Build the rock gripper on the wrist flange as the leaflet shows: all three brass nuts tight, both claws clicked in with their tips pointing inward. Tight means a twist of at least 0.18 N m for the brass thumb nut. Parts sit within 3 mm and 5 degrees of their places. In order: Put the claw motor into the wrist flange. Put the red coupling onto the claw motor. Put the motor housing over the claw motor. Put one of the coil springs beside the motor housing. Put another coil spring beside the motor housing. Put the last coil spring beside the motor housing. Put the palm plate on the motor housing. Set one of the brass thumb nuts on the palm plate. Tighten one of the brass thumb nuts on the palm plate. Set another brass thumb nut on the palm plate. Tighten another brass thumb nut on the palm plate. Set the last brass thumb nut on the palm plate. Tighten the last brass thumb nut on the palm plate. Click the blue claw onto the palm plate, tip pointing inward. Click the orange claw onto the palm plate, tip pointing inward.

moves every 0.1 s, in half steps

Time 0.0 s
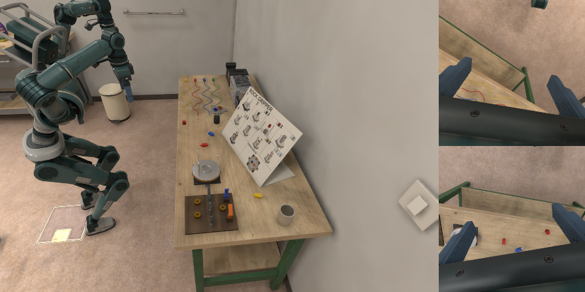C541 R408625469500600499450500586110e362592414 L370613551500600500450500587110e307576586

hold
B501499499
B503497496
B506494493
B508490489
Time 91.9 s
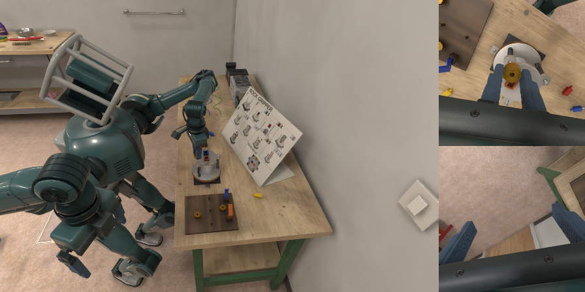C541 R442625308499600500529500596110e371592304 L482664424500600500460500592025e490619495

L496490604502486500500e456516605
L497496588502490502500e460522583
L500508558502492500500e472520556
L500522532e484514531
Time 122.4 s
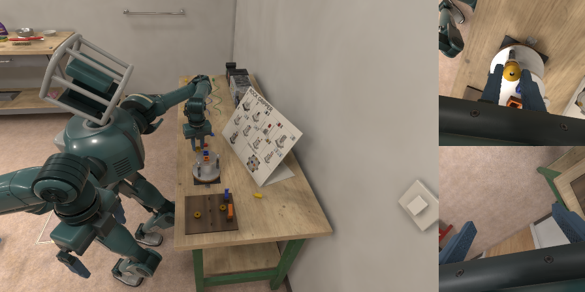C541 R442625308500600500529500596110e371592304 L482672440500600500596500528026e484634514

hold
hold
hold
L502500502500502500510
L502500502500502500507
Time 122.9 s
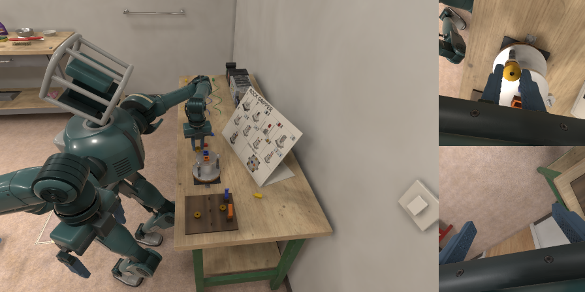C541 R442625308500600500529500596110e371592304 L482672440500600500597500523025e484634514

hold
hold
L500490496500498500500
L498470494500496500500
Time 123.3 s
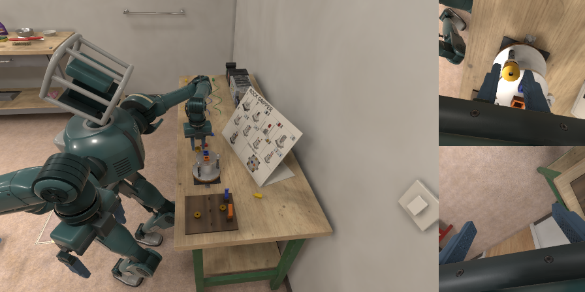C541 R442625308499600500529500596110e371592304 L482672440500600500597500523032e484634514

L500464472500482500506e514470469
L503478438500458500500e531466438
L505500410502442500500e543470413
L504512398500434500500e539472403
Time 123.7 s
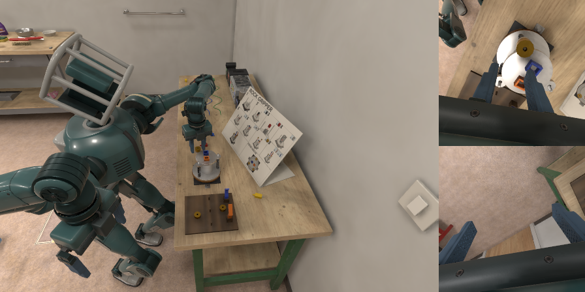C541 R442625308499600500529500596110e371592304 L482667429500600500589500546038e489628502

L504516396500432500500e534478400
L504516398500432498500e525480402
L504516398500434500500
L506516398498434500500
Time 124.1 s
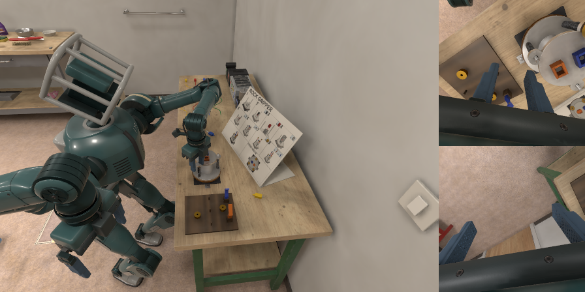C541 R442625308499600500529500596110e371592304 L483671408500600501557499582038e495624481

L506516396498432498500
L504518396498432498500
L504524398498434498500
L505534400498436500500
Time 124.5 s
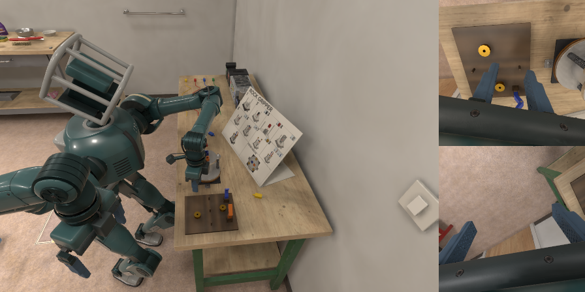C541 R442625308499600500529500596110e371592304 L484674387500600501513499599038e496623461

L504550420500448500500
L502568448498466500500e496524452
L502572476498484500500
L502562494498494500500
